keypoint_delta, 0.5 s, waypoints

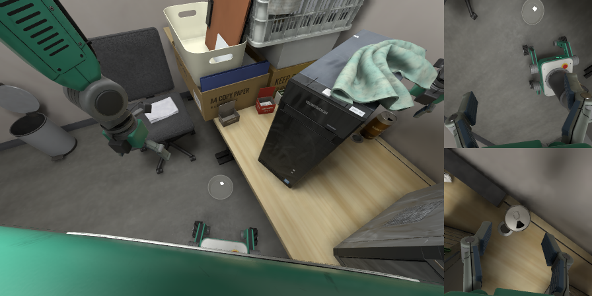R 629 399 420, 23 94 25, 74 0 -67, 76. L -225 410 235, 0 100 0, 99 0 -11, 116. Base. Head 7 57. Camera 1332, 0 84 54, 100 0 0

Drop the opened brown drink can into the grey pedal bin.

R521594523501499502501499502 L500500500 B500500500
